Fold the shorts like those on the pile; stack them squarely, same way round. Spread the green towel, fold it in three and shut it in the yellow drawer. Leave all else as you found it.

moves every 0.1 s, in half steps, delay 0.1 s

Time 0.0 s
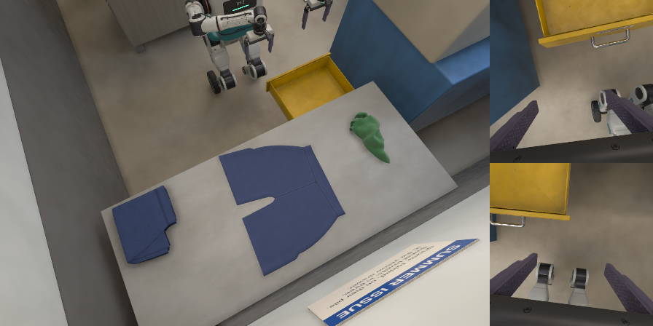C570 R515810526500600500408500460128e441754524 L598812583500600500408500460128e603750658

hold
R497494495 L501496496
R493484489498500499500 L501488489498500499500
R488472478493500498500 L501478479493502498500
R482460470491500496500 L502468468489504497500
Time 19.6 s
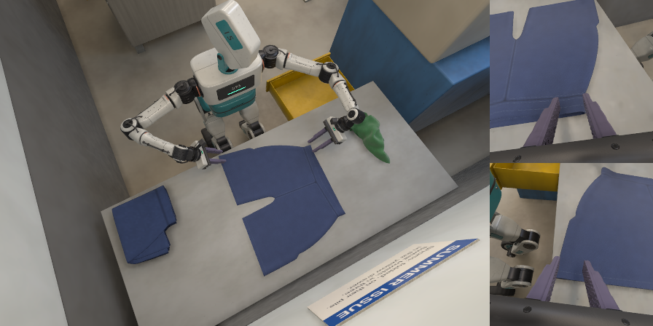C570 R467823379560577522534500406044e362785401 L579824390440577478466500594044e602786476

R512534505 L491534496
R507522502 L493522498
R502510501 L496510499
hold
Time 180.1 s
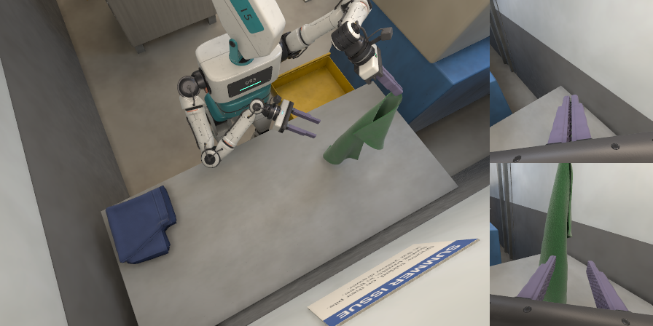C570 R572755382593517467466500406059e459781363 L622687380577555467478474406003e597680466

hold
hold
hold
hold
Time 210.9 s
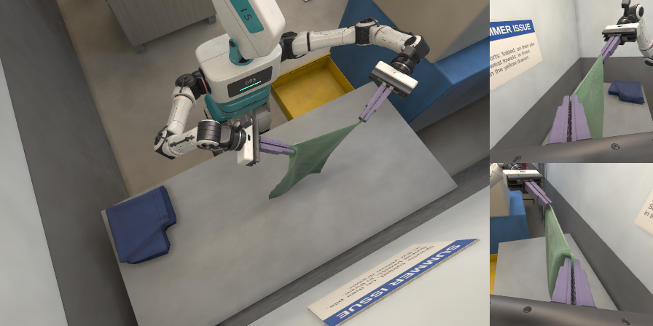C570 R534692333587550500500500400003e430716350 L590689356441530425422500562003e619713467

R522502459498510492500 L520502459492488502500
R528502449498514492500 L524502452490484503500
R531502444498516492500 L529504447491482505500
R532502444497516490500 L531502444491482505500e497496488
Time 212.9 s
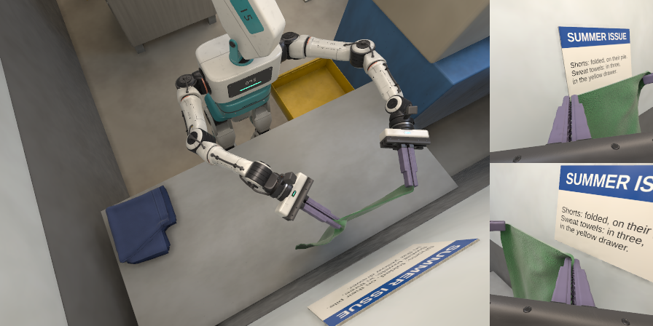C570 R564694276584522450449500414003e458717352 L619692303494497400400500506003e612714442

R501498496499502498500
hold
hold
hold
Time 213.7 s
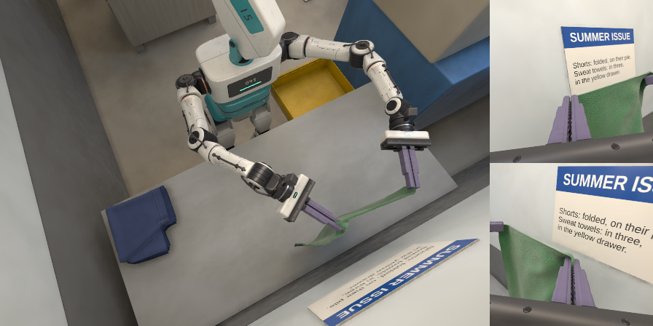C570 R565694275583521449448500415003e460717353 L619692302496497400400500504003e611713441

R496518507501498502500 L496518509502502499500
R493528512501496504500 L495530514504504499500e511502518
R491536519503496503500 L494538518506506500500e513502524
R488548524503494503500 L490546523506508500500e516506529
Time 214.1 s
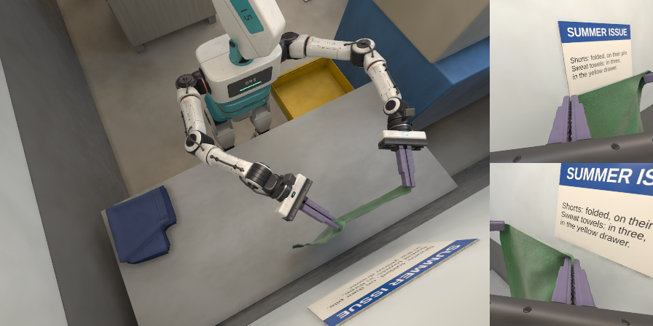C570 R564699277584523451449499414003e457720351 L618696304493499400400500507003e612714444

R486552526503492505500 L488554526508508498500
R485554529503492505500 L487552528508508498500
R484552531502492506500 L486552533507510496500e516508535
R483548536498490507500 L483546538507512494500
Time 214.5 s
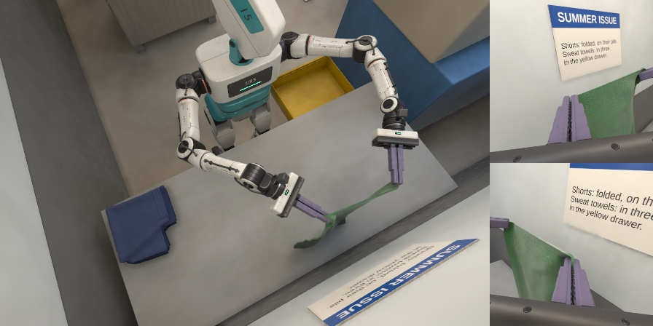C570 R561710283585527455454499411003e448727348 L616708310487504401401501513003e616716450

R482544540496488507500 L480542541506512492500
R480542543496486507500e454522498 L480544541504512491500
R480542543496486507500 L480542541503514489500e512510536
R480542543496486507500 L480542543504514491500e510504537
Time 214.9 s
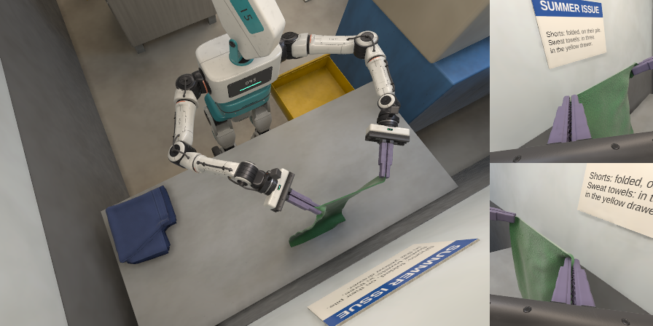C570 R557720292587530462462494408003e438733347 L612718319479509403402506521003e619720458

R480542543496486509500 L480540543504514491500e509508535
R480544541494488510500 L480544543503514489500e509514533
R480544543494488508500 L482544540503514489500
R480544543496486507500 L480542541504512491500
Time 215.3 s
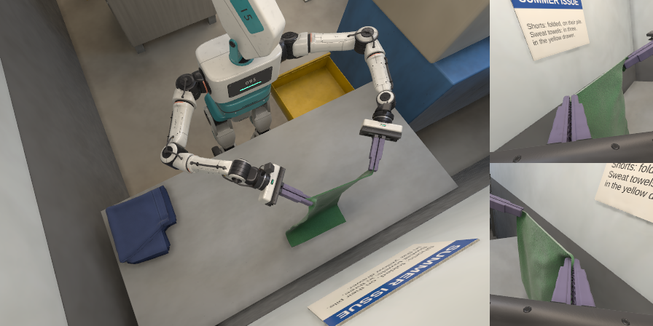C570 R552729301588534468471488405003e430737347 L607727328471513405406513531003e621721466

R480540543496486507500 L478542541506512490500
R480542543496486507500 L480542543506514490500
R480544543496488507500 L482542542504514491500
R482542540496488507500 L482544542504514491500
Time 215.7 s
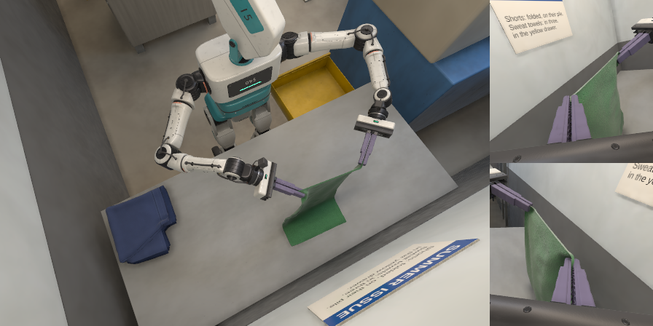C570 R548738310589538476480484403003e423741348 L603736337463518409410518540003e623725472

R482542540494486510500 L480544543504514491500
R480544541494486510500 L480542543504514491500
R480544543496488507500 L482542542504512491500
R478544543496488507500 L482544542506512490500
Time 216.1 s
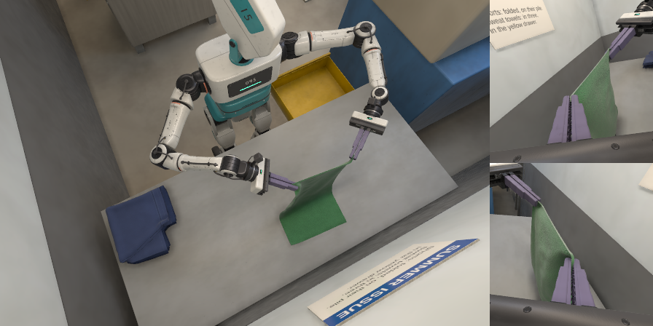C570 R544748319589543482490479403003e417745350 L599745346456523413416523549003e623727479

R480544541496486507500 L480544543505514488500
R480544541496486507500 L482542542503514489500e499502519
R480542541496488507500 L482544542504514491500e497496521
R480542543494488508500 L482542542504512491500e497498521
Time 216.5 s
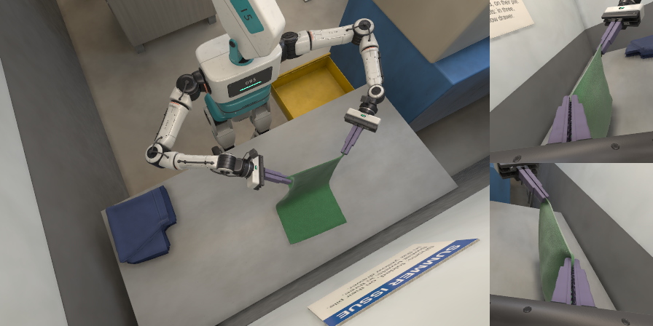C570 R539757328588547489501475403003e411748352 L595755355450529418423528557003e623729484

R480542541494486508500 L482542542506512490500e497500521
R481538536496488507500 L483538538504512491500e498500515
R484534531498490507500 L486534533504510493500
R488526524497492505500 L490526525503508495500
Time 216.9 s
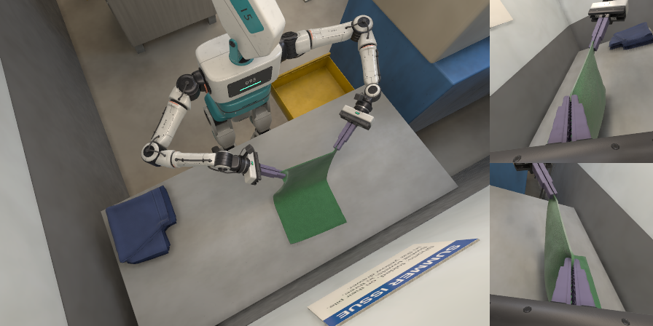C570 R535766336586551494510471405003e406750354 L591764364445535424430531564003e623729489

R492518517499494504500 L494518518501506496500
R496508509
hold
R498500501 L500500500502500499500
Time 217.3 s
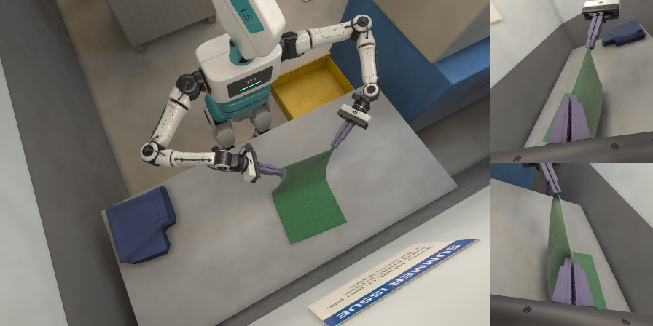C570 R534769339585553496514471405003e405751355 L590767367444537426433532567003e622730491

hold
hold
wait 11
R497506505498498501500 L497506505499502498500
R495512512496494501500 L495512512499506496500
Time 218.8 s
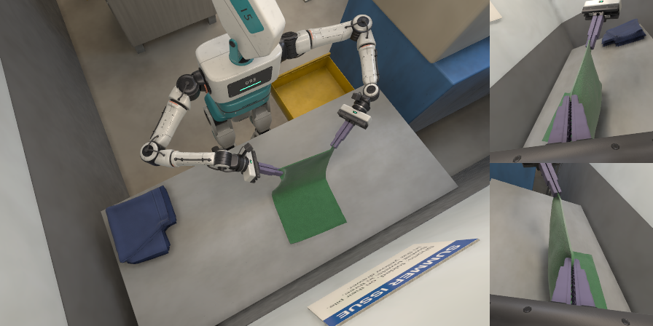C570 R533769340585553496514471405003e404751355 L590767367444537426433532567003e623730491

R491520519494490500500 L493520519497508495500
R488526526494488500500 L490528523496510493500e498500509
R486532531492486502500 L487534528497512490500
R484536533490484503500 L486536531497514488500
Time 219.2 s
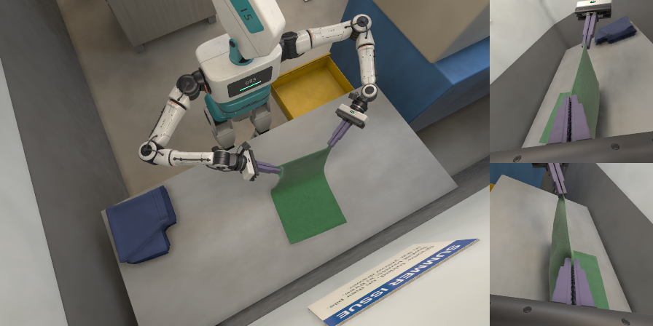C570 R531774344585553500521467408003e402752357 L588772371441538429439536570003e622731492

R485538535490482503500e484506510 L484540533497514490500
R485538535490482503500e486504510 L484540533495514491500e498504509
R485538535490482503500e486506510 L484540533495514489500
R483540536490482503500 L484538531495514489500
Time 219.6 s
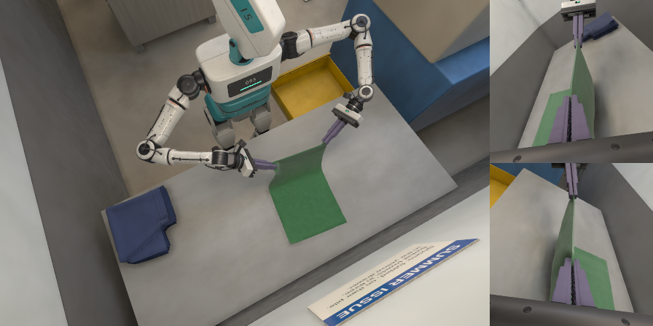C570 R528783352583555507533461414003e399754359 L584780378437540434449543575003e622732495

R483538538490482503500 L484540533497516488500e499502502
R483538538490482503500 L484538533497516488500e499500504
R482538534490482503500 L484538533497514488500e498502507
R483540536490482503500 L486540533497514488500e499504504
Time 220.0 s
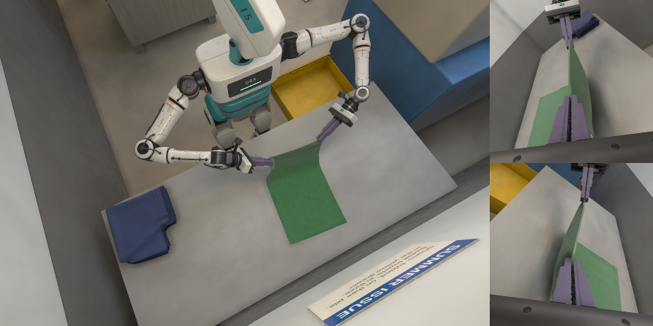C570 R525790359581557513543456421003e396756362 L581788384434543439460548578003e622733496

R485540535490482503500 L486538531495514491500e499504504
R485538535490482503500 L484540533495516491500e499500504
R483538536490484503500 L484540533495516489500
R483538536490484503500 L484538533497514488500
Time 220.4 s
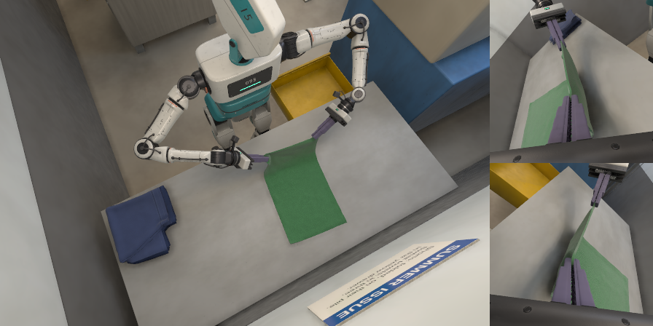C570 R521800367578560520555451433003e394758363 L577797392431547446474554580003e621734497

R482538534490482503500 L486540533497514488500
R482540534490482503500 L486540533495514489500e499498496
R483540536490482503500 L486540533495514491500
R483538536490482503500 L486538533497514490500
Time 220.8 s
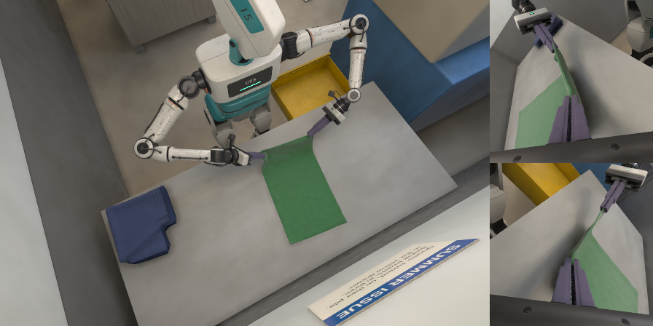C570 R517808375574563525564447444003e392760365 L574806399429551451487559580003e621735498

R483536538492484502500 L485536537497514490500
R486532539494484500500 L484534540495514491500
R484532542493484498500 L484532540494512493500
R484532542491484498500 L484532540494512493500
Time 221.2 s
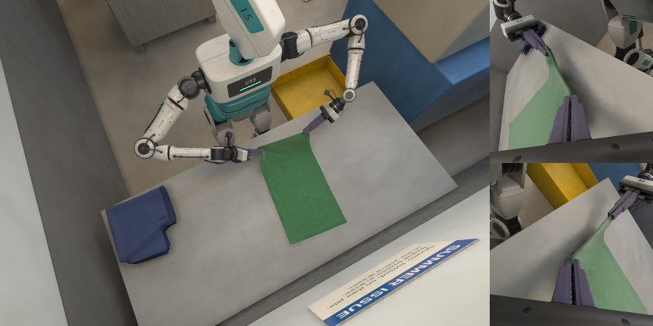C570 R513816383570564530570444456003e392762367 L570814408428554457499562579003e621736499

R484530542492484500500 L484532542494514493500
R484530542494484500500 L484532542497514495500
R484532542494484500500 L484532542497512495500e496506509
R486530541493486498500 L484530540494512493500e495506512
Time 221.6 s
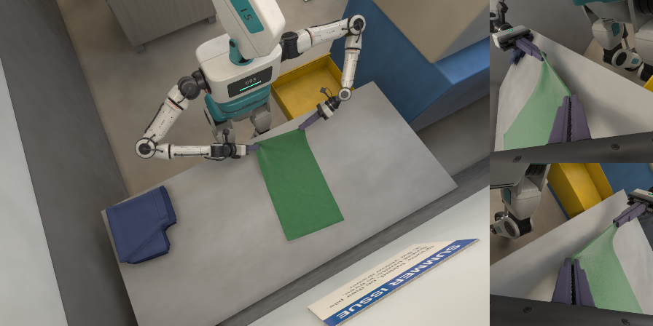C570 R510822391568565534574442466003e391764368 L567820415426555461508564576003e620739503

R487528537494486500500 L487528537494512493500
R488524532494488500500 L488526532497510495500
R490520523496490499500 L492518523497508497500
R492514517 L494512516
